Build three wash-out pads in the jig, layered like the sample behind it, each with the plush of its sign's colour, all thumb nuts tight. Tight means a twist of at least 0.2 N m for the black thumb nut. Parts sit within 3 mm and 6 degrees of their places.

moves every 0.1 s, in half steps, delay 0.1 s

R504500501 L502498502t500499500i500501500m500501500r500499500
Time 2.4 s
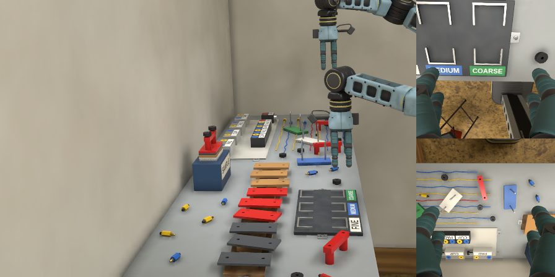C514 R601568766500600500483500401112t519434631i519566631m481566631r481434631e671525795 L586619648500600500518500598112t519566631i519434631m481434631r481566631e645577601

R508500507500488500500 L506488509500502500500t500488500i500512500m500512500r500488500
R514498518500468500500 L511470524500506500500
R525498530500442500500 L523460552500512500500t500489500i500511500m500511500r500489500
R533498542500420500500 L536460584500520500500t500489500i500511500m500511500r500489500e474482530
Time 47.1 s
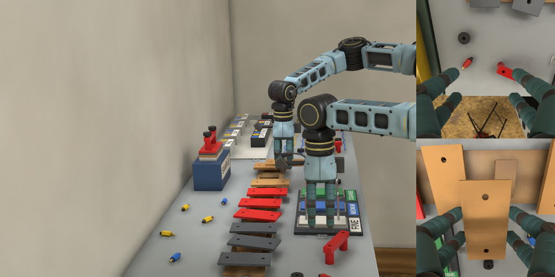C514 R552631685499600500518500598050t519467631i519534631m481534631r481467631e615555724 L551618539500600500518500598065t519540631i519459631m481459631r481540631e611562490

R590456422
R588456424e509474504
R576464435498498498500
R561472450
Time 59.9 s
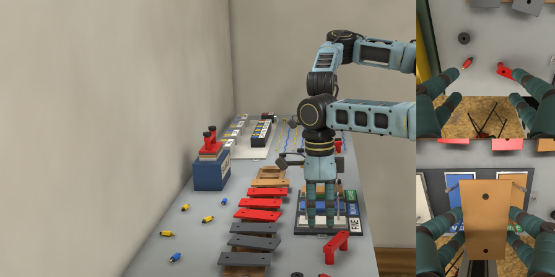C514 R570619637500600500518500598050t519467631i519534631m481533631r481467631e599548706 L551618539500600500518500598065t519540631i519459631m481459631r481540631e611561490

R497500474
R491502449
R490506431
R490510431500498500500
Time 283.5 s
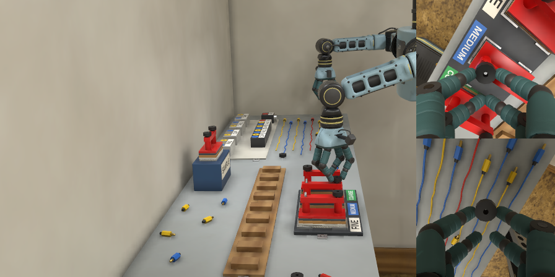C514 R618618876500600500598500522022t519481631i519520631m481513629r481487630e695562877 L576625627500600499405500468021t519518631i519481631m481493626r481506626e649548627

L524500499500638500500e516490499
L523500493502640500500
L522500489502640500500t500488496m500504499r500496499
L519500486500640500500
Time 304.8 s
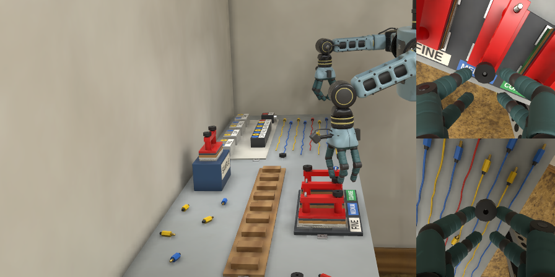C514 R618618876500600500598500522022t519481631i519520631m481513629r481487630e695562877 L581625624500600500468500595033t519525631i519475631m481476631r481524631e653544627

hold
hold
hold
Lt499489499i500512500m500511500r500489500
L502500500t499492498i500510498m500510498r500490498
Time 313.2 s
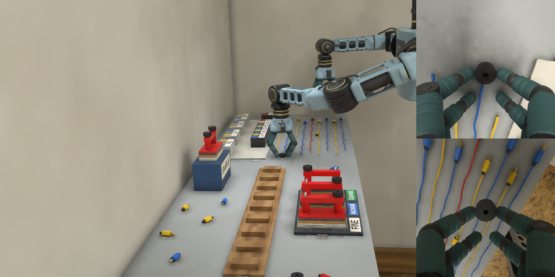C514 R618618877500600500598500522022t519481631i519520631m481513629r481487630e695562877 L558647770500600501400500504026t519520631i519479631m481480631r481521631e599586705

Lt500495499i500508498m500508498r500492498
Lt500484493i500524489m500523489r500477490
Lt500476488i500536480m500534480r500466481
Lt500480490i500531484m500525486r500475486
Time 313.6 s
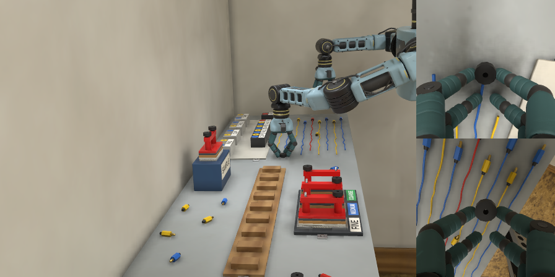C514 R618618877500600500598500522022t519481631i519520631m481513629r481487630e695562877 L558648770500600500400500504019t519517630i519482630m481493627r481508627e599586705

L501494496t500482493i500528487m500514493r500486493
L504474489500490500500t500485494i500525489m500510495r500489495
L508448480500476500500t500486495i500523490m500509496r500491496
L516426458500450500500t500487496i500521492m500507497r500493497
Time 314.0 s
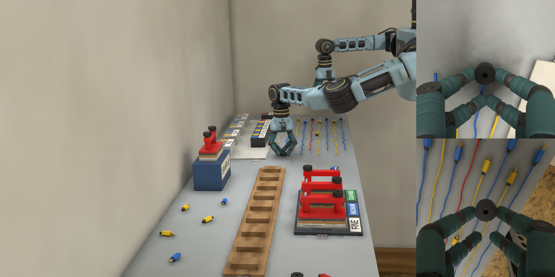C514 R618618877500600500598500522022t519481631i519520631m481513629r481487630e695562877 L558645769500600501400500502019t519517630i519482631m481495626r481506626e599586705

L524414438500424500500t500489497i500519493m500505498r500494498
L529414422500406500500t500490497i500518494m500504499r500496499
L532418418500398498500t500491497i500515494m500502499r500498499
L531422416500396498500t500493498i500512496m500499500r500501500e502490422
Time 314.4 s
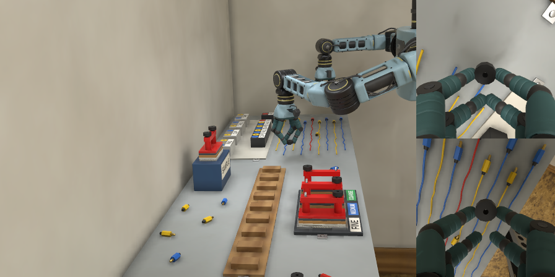C514 R618618876500600500598500522022t519481631i519520631m481513629r481487630e695562877 L562631760499600501409500459019t519517631i519481631m481494627r481507627e597584693

L532422418500394498500t500495498i500509497m500496501r500504501e499466418
L531424416500394498500t500497499i500507498m500495502r500505502e498444415
L530426420499398496500i500506498m500494502r500506502e502442422
L528436429499412496500t500495499i500508498m500498501r500502501e506448433
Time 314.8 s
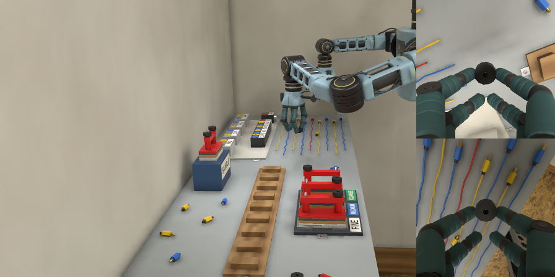C514 R618618877500600500598500522022t519481631i519520631m481513629r481487630e695562877 L567618746498600501450500413021t519518631i519481631m481491628r481511628e598580678

L521450445499430496500t500492498i500512496m500504499r500496499e508460449
L513468465500458498500t500490497i500515495m500508497r500492497
L507486482500480498500
Lt500493498i500512496m500502499r500498499
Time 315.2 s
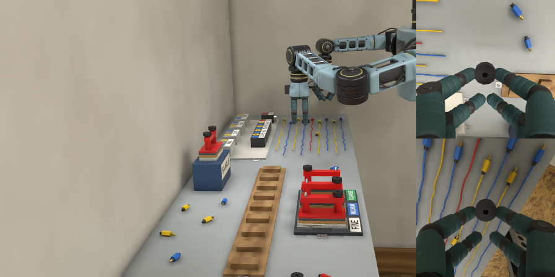C514 R618618876500600500598500522022t519481631i519520631m481513629r481487630e695562877 L570610737499600501486501401020t519517631i519481631m481493627r481508628e599572668

Lt500495498i500509497m500497501r500503501
Lt500496499i500507498m500495502r500505502
Lt500497499i500505498m500494502r500506502
Li500505499m500495502r500505502
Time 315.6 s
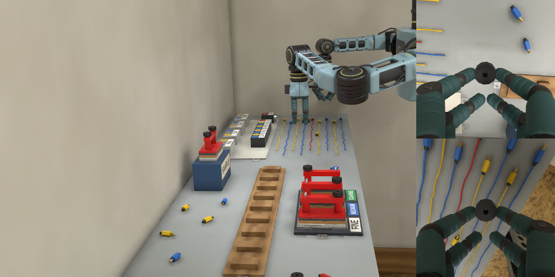C514 R618618877500600500598500522022t519481631i519520631m481513629r481487630e695562877 L570610737500600500487500401021t519518631i519481631m481491628r481510629e599572667

Lr500503501
L501500496t500495498i500509497m500501499r500498499
Lt500494498i500511496m500504498r500496498
Li500512496m500505498r500495498
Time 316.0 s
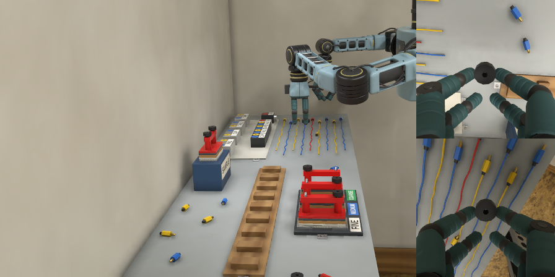C514 R618618877500600500598500522022t519481631i519520631m481513629r481487630e695562877 L570610737500600500487500401021t519518631i519481631m481488629r481513629e599572667

Lt500492498i500514496m500506498r500495498
Lt500491497i500515495m500505498r500495498
Li500514495m500503499
Lt500493498i500511496m500499500r500500501 B500502500
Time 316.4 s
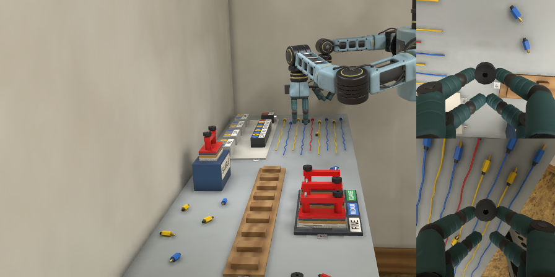C514 R618618877500600500598500522022t519481631i519520631m481513629r481487630e695562877 L570610737500600500487500401020t519518631i519481631m481494627r481508627e599572667

Lt500495498i500509497m500497501r500503501 B500508500
Lt500495499i500508498m500496502r500504502 B500518500
Lt500496499i500507498m500496502r500504501 B500528500
Lt500495499i500508498m500498501r500502501 B500538500
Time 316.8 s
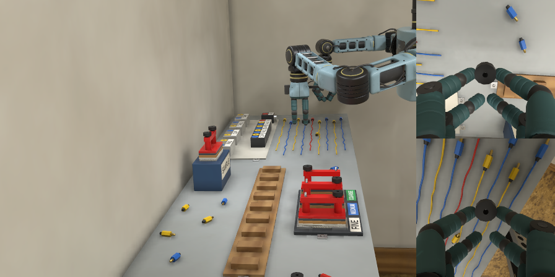C514 R618618873500600500598500522022t519481631i519520631m481513629r481487630e695562874 L569610733500600500487500401021t519518631i519481631m481491628r481510628e599572664

B500546500
Lr500501500 B500553500
Lt500496499i500507498m500499501 B500559500
Lt500497499i500506498m500498501r500502501 B499564500
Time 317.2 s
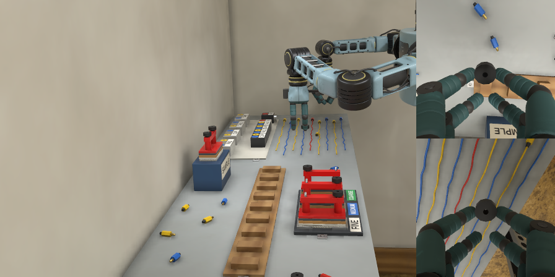C514 R614618853500600500598500522022t519481631i519520631m481513629r481487630e691562856 L566610713500600500487500401021t519518631i519481631m481490629r481512629e595572646

Lm500497501r500503501 B499569500
Li500505498 B499572501
B500573501
Lt500496499i500507498m500501500r500499500 B500573500
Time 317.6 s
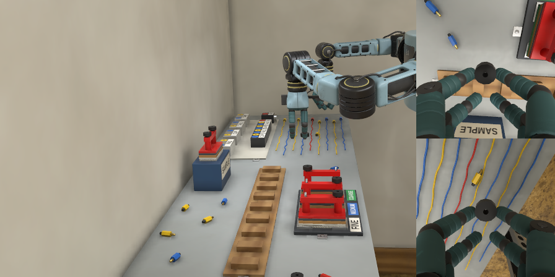C514 R609618824500600500598500522022t519481631i519520631m481513629r481487630e687562829 L561610684500600500487500401021t519518631i519481631m481487630r481514630e591572619

Lt500494498i500510497m500504498r500496498 B500572500
Lt500493498i500512496m500506498r500494498 B500570500
B499566500
Lm500502499r500497499 B499560500
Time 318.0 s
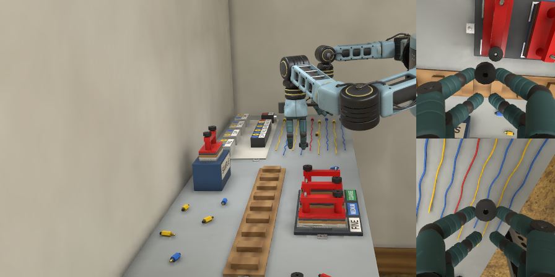C514 R603618795500600500598500522022t519481631i519520631m481513629r481487630e681562799 L555610655500600501487501401020t519518631i519481631m481491628r481511628e585572590

Lt500494498i500509497r500501500 B500554500
Lt500495499i500507498m500497501r500503501 B500547500
Lt500496499i500506498m500496501r500504501 B500539500
Lm500496502r500504502 B500530500
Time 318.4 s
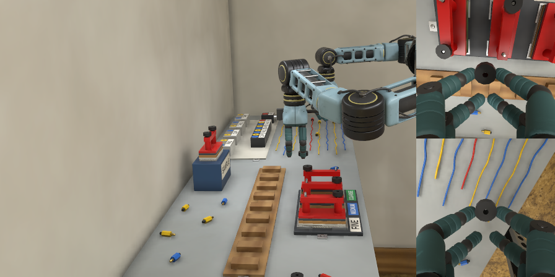C514 R600618774500600501598500522022t519481631i519520631m481513629r481487630e677562777 L552610634500600501487501401021t519518631i519481631m481491628r481511628e581572567

R505500503 Lt500496499 B500520500
Lt500495499i500508498m500500501r500500501 B500511500
Lm500501500r500498500
Lr500499499
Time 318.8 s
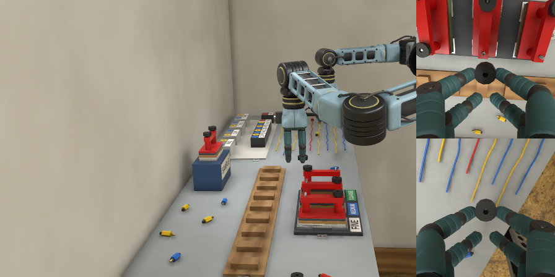C514 R599617766500600501598500522022t519481631i519520631m481513629r481487630e676562767 L550610626500600501487501401021t519518631i519481631m481488630r481513630e580572558

Lt500496499i500506498m500499500r500501500
Lt500497499i500505499m500498500r500503500
Lt500498499i500504499m500497501r500503501
Lm500497501r500503501
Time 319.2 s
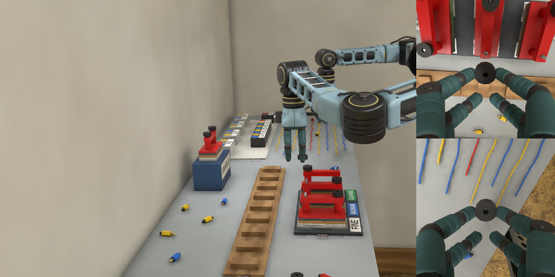C514 R599618767500600500598500522022t519481631i519520631m481513629r481487630e676562767 L551610627500600500487500401021t519518631i519481631m481488630r481514630e580572558

Li500503499m500497501
Lt500497499i500506498m500500499r500499500
Lt500495499i500508498m500503499r500497499
Lt500494498i500510497m500506498r500494498
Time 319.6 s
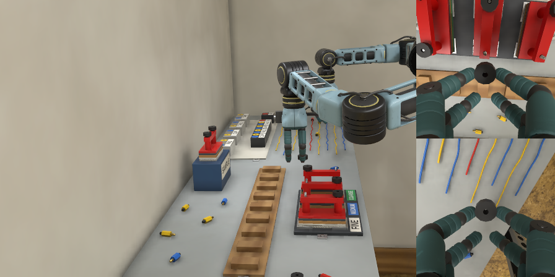C514 R599618767500600500598500522022t519481631i519520631m481513629r481487630e676562767 L551610627500600500487500401021t519518631i519481631m481486630r481515630e580572558

Lt500493498i500512497m500506498r500494498
Li500510497r500496499
L502504498t500495499i500508498m500501500r500500499
L502520498t500496499i500507498m500497501r500503501
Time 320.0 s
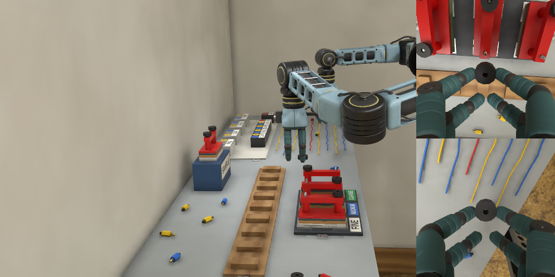C514 R599618767500600500598500522022t519481631i519520631m481513629r481487630e676562767 L551610627500600500487500401020t519518631i519481631m481492628r481510629e580572558

L502536498t500497499i500505498m500495501r500505501
L501532496i500504499m500495502r500505502
Lt500498499m500496501
Lt500497499i500505498m500499500r500501500
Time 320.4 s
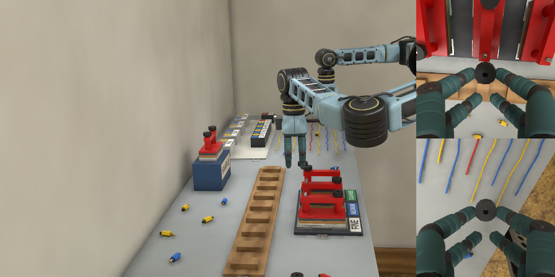C514 R599618767500600500598500522022t519481631i519520631m481513629r481487630e676562767 L550615627500600500487500401021t519518631i519481631m481487630r481514630e580574557

Lt500495499i500509497m500503499r500497499
Lt500493498i500511496m500505498r500495498
L504504497t500491497i500514495m500508497r500492497
L512522498t500492497i500513496m500506498r500494498
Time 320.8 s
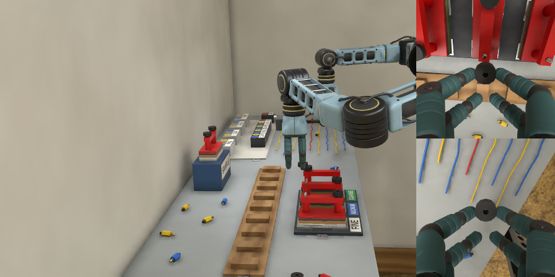C514 R599618767500600500598500522022t519481631i519520631m481513629r481487630e676562767 L550615627500600500487500401020t519518631i519481631m481489629r481512629e580574557

L518538498498500500500t500493498i500511497m500502500r500498500
L516540499t500495498i500509497m500498501r500502501
L510532498t500496499i500507498m500496502r500504502
L504524499t500497500i500506499m500495502r500505502
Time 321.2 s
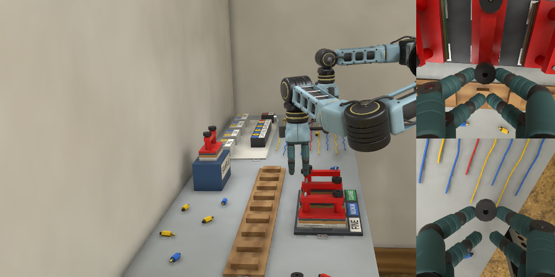C514 R599618767500600500598500522022t519481631i519520631m481513629r481487630e676562767 L553621627500600500487499401020t519518631i519481631m481492628r481509628e581576557

L504520497t500498500i500505499m500495502r500505502
Li500504499m500496501r500505501
Lm500496501
L502500498t500498499i500503499
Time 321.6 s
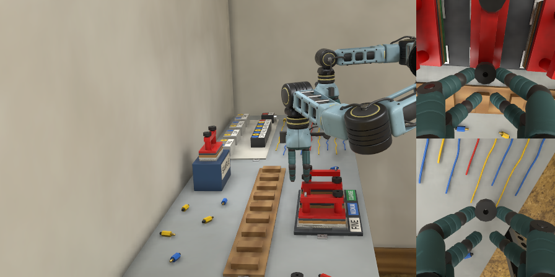C514 R599618767500600500598500522022t519481631i519520631m481513629r481487630e676562767 L553624627500600499487499401021t519518632i519481631m481487630r481515630e581577556

Lr500502500
hold
L502500498t500495499i500507498m500503499r500497499
L502504498t500493498i500511497m500507498r500493498
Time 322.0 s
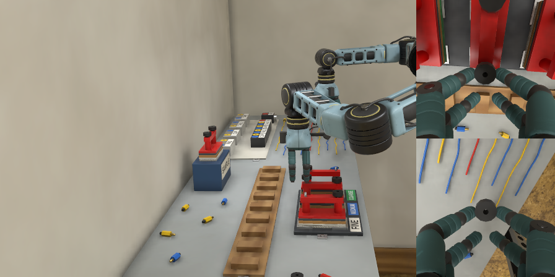C514 R599618767500600500598500522022t519481631i519520631m481513629r481487630e676562767 L553624627500600500487499401022t519518631i519480631m481485630r481517630e582577556

L502508500500510500500t500491497i500514495m500509496r500490497
L503506505500552500500t500493498i500512496m500506498r500493498
L507502513500598500500t500495498i500509497m500501500r500499500
L512500518500632500500t500496499i500507498m500496502r500504502
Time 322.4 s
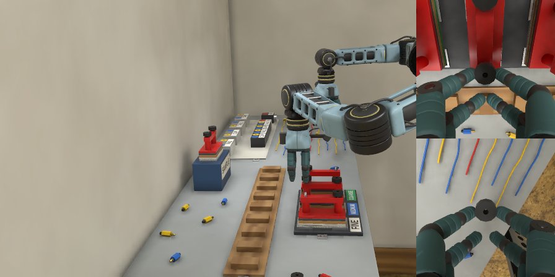C514 R599618767500600500598500522022t519481631i519520631m481513629r481487630e676562767 L553625628500600500472500404020t519517631i519481631m481493628r481508628e581578557

L516500517500644500500t500497499i500506498m500495502r500506502
L519500514500646500500i500505499m500495502r500506502
L522500508500646500500t500498499i500504499m500496501
L523500503500644500500i500503499m500497501r500503501
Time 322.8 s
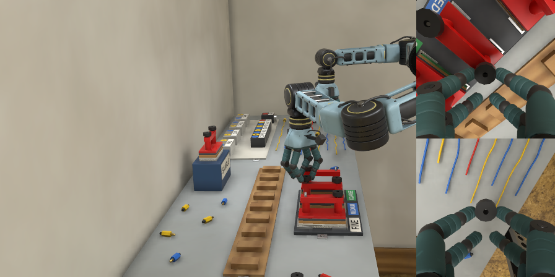C514 R599618767500600500598500522022t519481631i519520631m481513629r481487630e676562767 L555625631500600499409499458021t519518631i519481631m481488630r481514630e580576558

L524500499500644500500t500498500
L523500493500644498500t500496499i500507498m500501499r500498499
L522500489500646498500t500493498i500512496m500506497r500494497
L521500485500646500500m500506498r500494498
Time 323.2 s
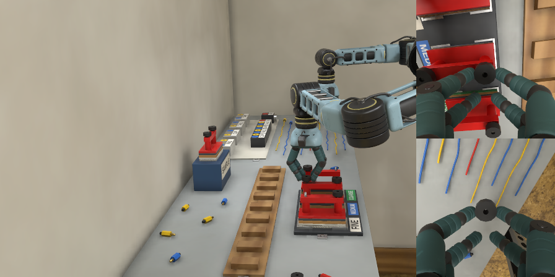C514 R599618767500600500598500522022t519481631i519520631m481513629r481487630e676562767 L559625631500600499409500541021t519518631i519480631m481487630r481515630e580574558

L519500482502646500500t500495499i500510497m500504499r500496499
L514500477500644500500m500501500r500499500
L507500476500644498500i500509498m500499501r500501501
L503500475500644500500t500497499i500507498m500497501r500503501
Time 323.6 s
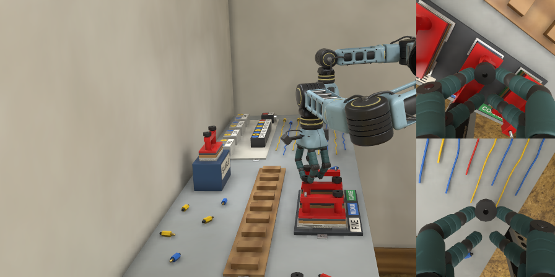C514 R599618767500600500598500522022t519481631i519520631m481513629r481487630e676562767 L562625628500600500473500596021t519518631i519481631m481491628r481510629e581573554

L499500476500646500500i500506498m500496501r500504501e507484482
L493500475500646500500t500498499i500505498m500496501r500504501e507482482
L489500478500646500500i500505499m500496501r500504501
L484500481500646498500t500498500i500504499
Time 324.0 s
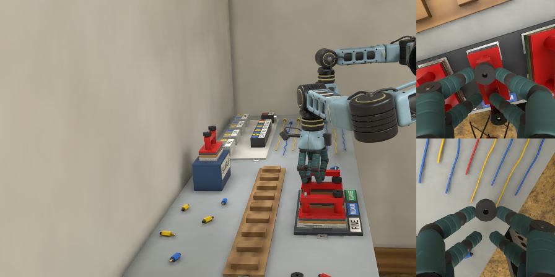C514 R599618767500600500598500522022t519481631i519520631m481513629r481487630e676562767 L562625624500600500556500583021t519518631i519480631m481488630r481514630e583570551

L481500486500646500500t500495499i500508498m500502500r500498500
L480500490500644500500t500493498i500512496m500506498r500494498
L478500494500644500500m500507498r500493498
L478498501500646500500t499494498i501509497m500503499r500497499
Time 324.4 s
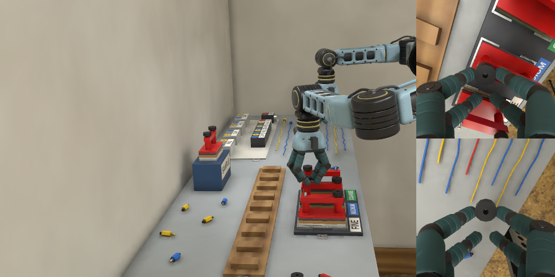C514 R599618767500600500598500522022t519481631i519520631m481513629r481487630e676562767 L558625622500600500599500511020t519518631i519481631m481489629r481512629e583569549

L478498505500646500500t499496499i501507498m500498500r500502500
L482498510500646500500i501506498m500496501r500504501
L484500512500634500500t500497499i501505499m500495501r500505501
L489500508500592500500i501504499m500496501r500504501
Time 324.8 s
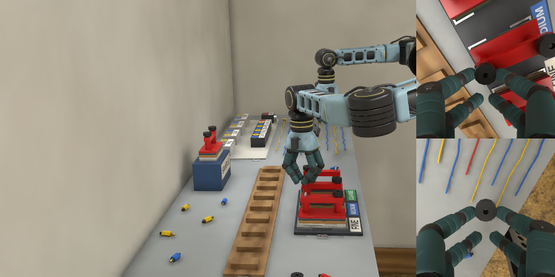C514 R599618767500600500598500522022t519481631i519520631m481513629r481487630e676562767 L554625623500600500573500431021t518518631i519481631m481489629r481512629e582568551

L496498503500546502500t500497499m500497501r500503501
L500498500t500495499i500507498m500501500r500499500
Lt500492497i500511496m500506498r500494498
Lt500491497i500513496m500508497r500492497
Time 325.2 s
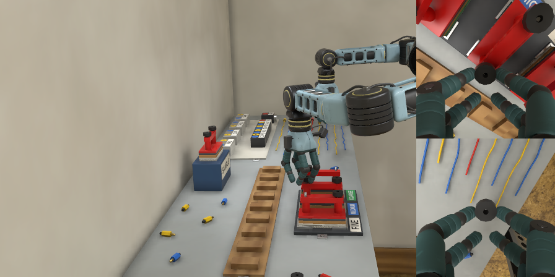C514 R599618767500600500598500522022t519481631i519520631m481513629r481487630e676562767 L553625624500600500549500413021t519518631i519481631m481487630r481515630e581567552

L502498498500500500500t500494499i500509498m500504499r500496499
Lt500499500i500502500m500498501r500502501
L502494498t500502500i500498500m500493502r500507502
L502492498t500504500i500496500m500491502r500509502
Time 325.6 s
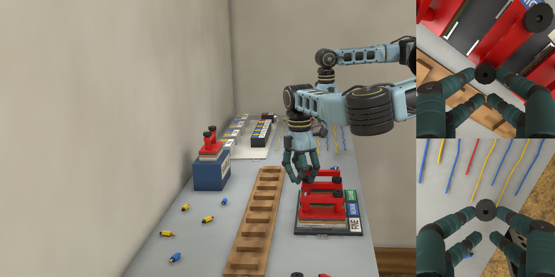C514 R599618767500600500598500522022t519481631i519520631m481513629r481487630e676562767 L553625624500600500549500413022t519518632i519481632m481491629r481510629e581567553

L504492497500490500500t500506499i500494499m500489501r500509501
L509494492500450500500t500506500m500490501r500509501
L514498487500406500500t500503500i500497500m500492501r500507501e504496491
L517500484500374500500i500499500m500495501r500505501
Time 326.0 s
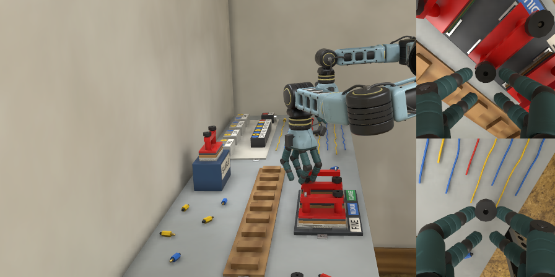C514 R599618767500600500598500522022t519481631i519520631m481513629r481487630e676562767 L554624624500600500562500421033t519525631i519475631m481480630r481520630e581567552

L522500487500364500500m500497501
L523498491502362500500
L526498497502362500500r500501500
L525500501500360500500m500499500
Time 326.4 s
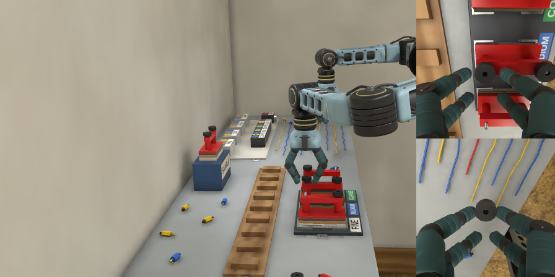C514 R599618767500600500598500522022t519481631i519520631m481513629r481487630e676562767 L557624622500600500599500490034t519525631i519475631m481476631r481524631e583567550

L524500505500360500500
L520500510500360500500
L517500513500362500500
L514500518500362500500e493504514
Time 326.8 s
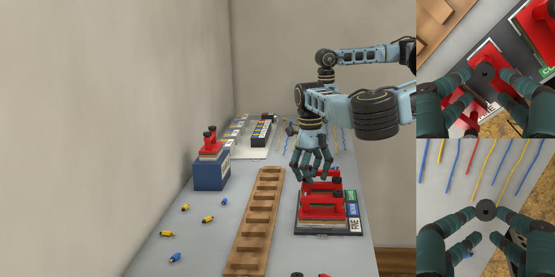C514 R599618767500600500598500522022t519481631i519520631m481513629r481487630e676562767 L561624623500600500574500567034t519525631i519475631m481476631r481524631e583569550

L510500518500362500500
L506498521500362502500
L502500520500360500500
L496498519500360500500
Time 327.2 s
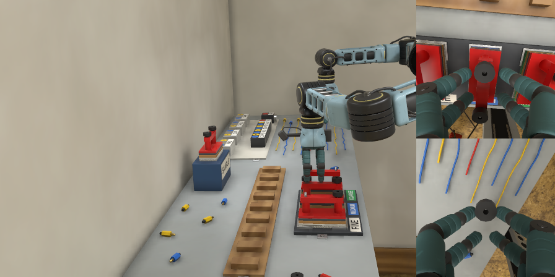C514 R599618767500600500598500522022t519481631i519520631m481513629r481487630e676562767 L562624627500600500501500600034t519525631i519475631m481476631r481524631e582570552

L492500518500360500500
L487500517500362502500
L486500513500362502500
L483498508500362500500
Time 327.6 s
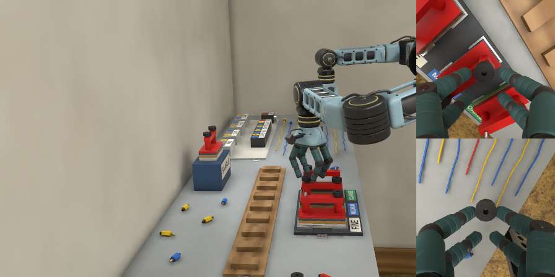C514 R599618767500600500598500522022t519481631i519520631m481513629r481487630e676562767 L561624630500600500427500568034t519525631i519475631m481476631r481524631e580572556

L480498504500362500500
L479500498500362500500
L479500496500362502500
L480500490500362502500e500502500
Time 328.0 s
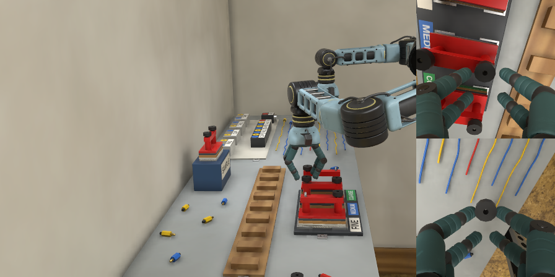C514 R599618767500600500598500522022t519481631i519520631m481513629r481487630e676562767 L557624631500600500400500492034t519525631i519475631m481476631r481524631e580574558

L483500487500362502500
L486498482500360500500
L490498480500360500500
L493498477500362500500
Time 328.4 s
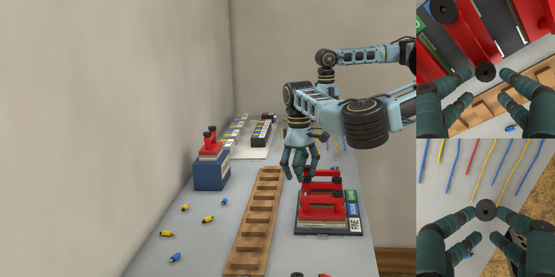C514 R599618767500600500598500522022t519481631i519520631m481513629r481487630e676562767 L554624629500600500439500421034t519525631i519475631m481476631r481524631e580575558

L495500477500372502500
L498500482500412502500
hold
hold
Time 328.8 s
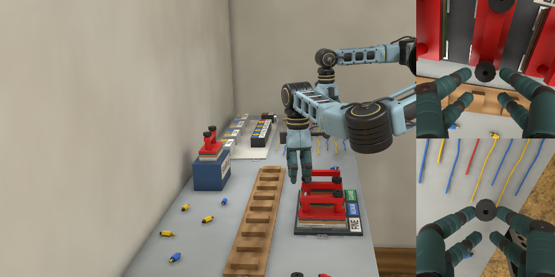C514 R599618767500600500598500522022t519481631i519520631m481513629r481487630e676562767 L553624626500600500502500400034t519525631i519475631m481476631r481524631e582577556

hold
Lt500498500i500501500m500501500r500499500
L502500500502500500500t500494500i500505500m500505500r500495500
L502500500502500498500
Lt500494500i500505500m500505500r500495500
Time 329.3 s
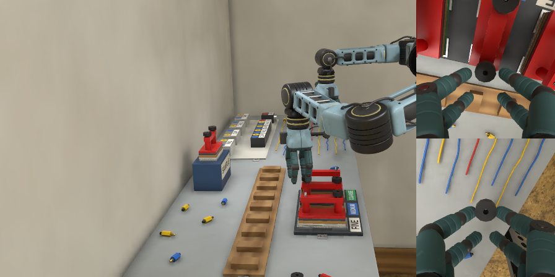C514 R599618767500600500598500522022t519481631i519520631m481513629r481487630e676562767 L553624626500600500504500400031t519523631i519476631m481477631r481523631e582577556

Lt500499500i500505500m500504500r500496500
L502502500t500495498i500507498m500507498r500493498
L504502501500508500500t500488495i500517494m500516494r500484494
L506502507500550500500t500483493i500523490m500522490r500479490
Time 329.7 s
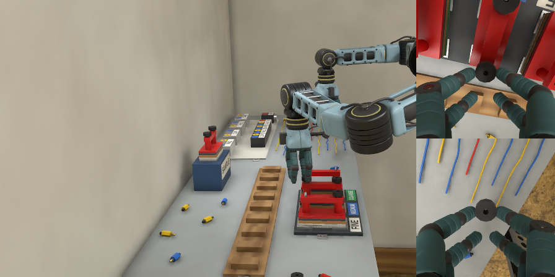C514 R599618767500600500598500522022t519481631i519520631m481513629r481487630e676562767 L553624626501600500504500400023t519520631i519480631m481482631r481518631e582577556

L507500515500596502500m500518492
L510500518502632502500t500483493i500524490m500512494r500488494
L514500519502646500500t500483494i500523490
L520500516500650500500t500484494i500522491m500509496r500491496
